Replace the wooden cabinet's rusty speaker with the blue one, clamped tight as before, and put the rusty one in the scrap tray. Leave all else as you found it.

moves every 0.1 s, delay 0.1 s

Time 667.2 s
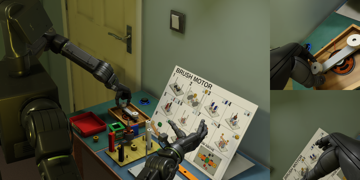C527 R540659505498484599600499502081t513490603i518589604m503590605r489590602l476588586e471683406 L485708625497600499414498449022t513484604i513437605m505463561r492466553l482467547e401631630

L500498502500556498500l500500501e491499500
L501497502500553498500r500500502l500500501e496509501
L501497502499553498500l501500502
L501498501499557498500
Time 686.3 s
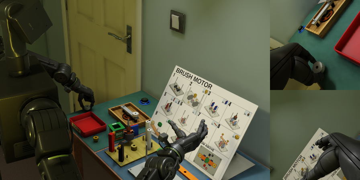C527 R540659505498484599600499502081t513490603i518589604m503590605r489590602l476588586e471682406 L444716632499600500404500472011t513477604i513445605m505462553r491464547l482465543e355639619

hold
L500502499t501492498
hold
Lt501489497i501510497
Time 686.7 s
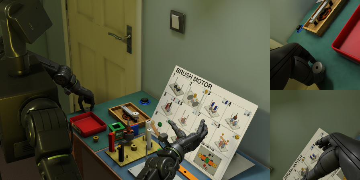C527 R540659505498484599600499502081t513490603i518589604m503590605r489590602l476588586e471682406 L444718632500600500404500472012t513478604i513445605m505462553r491464547l482465543e356639619

Lt501487497i502512497
Lt501486496i502514496
Lt501493498i501507498
Lt500501500i500499500
Lt500501500
Lt500502500i500498500
Lt500502500i500498500
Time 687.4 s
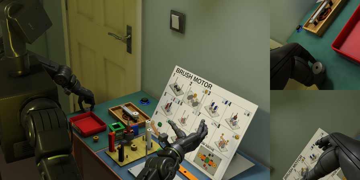C527 R540659505498484599600499502081t513490603i518589604m503590605r489590602l476588586e471682406 L444718632500600500404500472014t513480604i512444605m505462553r491464547l482465543e356639620

L499500500t500502500i500496500
Lt500508500i500489500m500501504r500500502l500500502
Li500486500m500501506r500501503l500501503
Li500486500m500501506r500502506l501503504
Li500490500m500500505r500501503l501501504
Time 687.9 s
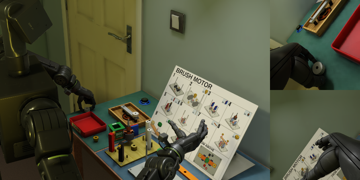C527 R540659505498484599600499502081t513490603i518589604m503590605r489590602l476588586e471682406 L444719632500600500404500472024t513486604i513435605m505464556r491465549l482465544e356639620

Lm500500504l500500503
Li500498500r500500502l500500502
Li500501500
hold
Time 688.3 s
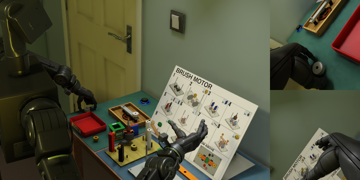C527 R540659505498484599600499502081t513490603i518589604m503590605r489590602l476588586e471682406 L444719632500600500404500472031t513489604i513426605m505464562r491466553l482467549e356639620

L499495499i501503501r500500502l501500501
L499488499i501504501
L500481499500502500500i500504500
L501475498500506499500i499503500
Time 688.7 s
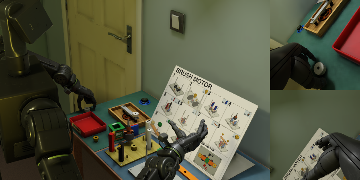C527 R540659505498484599600499502081t513490603i518589604m503590605r489590602l476588586e471682406 L444717632499600500404499472030t513489604i513429606m505464562r491466555l482467550e355639619

L504470497500512500500
L508466495500517500500
L515466492500521500500
L521471488500524500500
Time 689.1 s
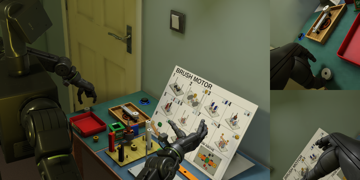C527 R540659505498484599600499502081t513490603i518589604m503590605r489590602l476588586e471682406 L445707631499600500401499485029t513489604i512432606m505464562r491466555l482467550e353638618

L526478486500524499500
L528486485500524499500
L529493484500524499500
L529497484500524500500
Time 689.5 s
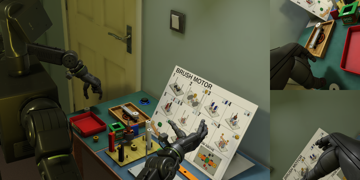C527 R540659505498484599600499502081t513490603i518589604m503590605r489590602l476588586e471682406 L453701627500600500401500511029t513489604i512432606m505464562r491466555l482467550e359637621

L529499484500525500500
L529499485500524500500
L528499485500524500500
L528499485500524500500
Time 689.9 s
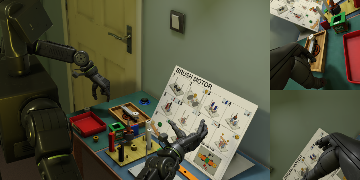C527 R540659505498484599600499502081t513490603i518589604m503590605r489590602l476588586e471682406 L462701623500600500406499535029t513489604i512432606m505464562r491466555l482467550e370636626

L527499485500524500500
L527499485500524500500
L527500485500524500500e544499506
L528499485500524500500e546497504
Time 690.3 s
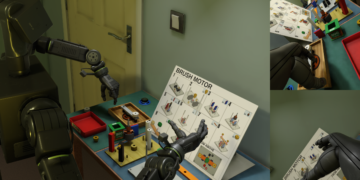C527 R540659505498484599600499502081t513490603i518589604m503590605r489590602l476588586e471682406 L472701618499600500421499561029t513489604i512432606m505464562r491466555l482467550e383636629

L529499485500524500500
L530499484500524500500
L531499483500524499500
L532500482500524499500
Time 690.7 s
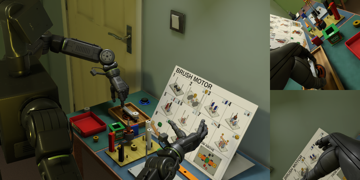C527 R540659505498484599600499502081t513490603i518589604m503590605r489590602l476588586e471682406 L482700613499600501440499580029t513489604i512432606m505464562r491466555l482467550e397636630

L533500482499524499500
L535501481500523500500
L533503482500521500500
L527506484500517500500
